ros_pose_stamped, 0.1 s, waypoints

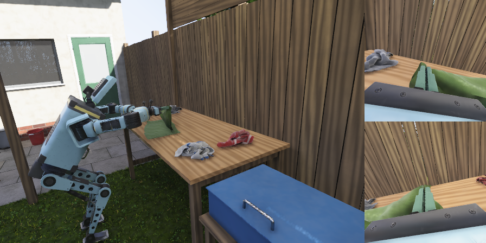R 714 -180 420, 100 -1 4, -1 -100 0, 4. L 785 184 343, 100 1 4, 0 -100 1, 3. Base. Camera 42 -1702 776, 45 85 -28, 87 -48 -6
right_pose: {position: {x: 0.7140, y: -0.1802, z: 0.4195}, orientation: {x: 0.692, y: -0.003, z: 0.722, w: 0.003}}
right_gripper: {position: 0.0035}
left_pose: {position: {x: 0.7851, y: 0.1845, z: 0.3435}, orientation: {x: 0.694, y: 0.004, z: 0.720, w: 0.000}}
left_gripper: {position: 0.0027}
base: {forward: 0.0000, left: 0.0000, turn_left: 0.000}

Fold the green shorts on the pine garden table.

right_pose: {position: {x: 0.6943, y: -0.1792, z: 0.3993}, orientation: {x: 0.694, y: -0.006, z: 0.720, w: 0.001}}
right_gripper: {position: 0.0000}
left_pose: {position: {x: 0.7729, y: 0.1857, z: 0.3347}, orientation: {x: 0.700, y: 0.004, z: 0.714, w: 0.005}}
left_gripper: {position: 0.0006}
base: {forward: 0.0001, left: 0.0000, turn_left: 0.000}
